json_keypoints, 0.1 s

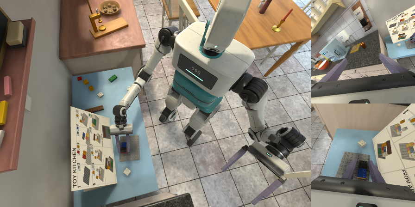R 592 -89 42, 48 51 -71, 74 -68 1, 45. L 397 406 406, 92 -13 -37, -30 -85 -43, 128. Base. Camera 626 170 1078, -35 -29 -89, -68 73 3
{"right": {"points": [534.3, -150.2, 126.9, 567.9, -66.4, 41.5, 616.1, -110.7, 42.0]}, "left": {"points": [286.9, 422.0, 450.1, 375.5, 342.9, 374.2, 419.2, 469.1, 438.1]}, "base": [0.0, 0.0, 0.000]}

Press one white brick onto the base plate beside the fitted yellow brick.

{"right": {"points": [534.4, -149.9, 127.5, 568.1, -66.1, 42.0, 616.3, -110.5, 42.6]}, "base": [-0.1, 0.0, 0.000]}
